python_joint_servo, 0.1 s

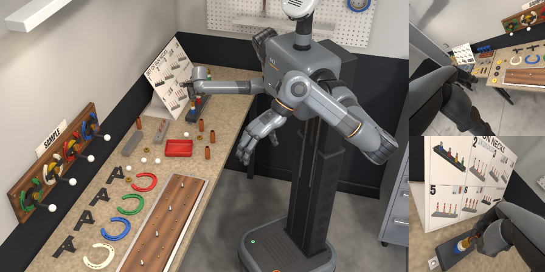R joints -24 12 19 116 -17 -91 81, 270 -558 990, 1 -1 -100, -20 -98 0, 0, tips 16 40 123, 24 57 125, 6 49 122, -14 43 56. L joints 14 85 27 123 86 -96 34, 473 381 1430, 0 0 -100, -100 0 0, 96, tips 17 13 122, 29 -106 123, 6 -107 125, -18 -107 121. Torso joints 856. Base. Camera 1052 1258 2318, -33 -71 -63, -90 44 -3
right.servo_j([-0.417, 0.212, 0.335, 2.017, -0.301, -1.590, 1.410])
right.gripper.move(0.000)
right.move_thumb(0.016, 0.040, 0.123)
right.move_index(0.024, 0.057, 0.125)
right.move_middle(0.006, 0.049, 0.122)
right.move_ring(-0.014, 0.043, 0.056)
left.servo_j([0.240, 1.477, 0.475, 2.143, 1.499, -1.684, 0.588])
left.gripper.move(0.096)
left.move_thumb(0.017, 0.013, 0.122)
left.move_index(0.029, -0.106, 0.123)
left.move_middle(0.006, -0.107, 0.125)
left.move_ring(-0.018, -0.107, 0.121)
torso.move(0.856)
base.move(0.000, 0.000, 0.000)

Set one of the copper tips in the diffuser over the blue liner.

right.servo_j([-0.308, 0.197, 0.364, 1.937, -0.363, -1.758, 1.577])
right.move_thumb(0.020, 0.056, 0.117)
right.move_index(0.023, 0.045, 0.120)
right.move_middle(0.006, 0.048, 0.122)
right.move_ring(-0.013, 0.042, 0.057)
left.servo_j([0.234, 1.471, 0.485, 2.149, 1.498, -1.689, 0.588])
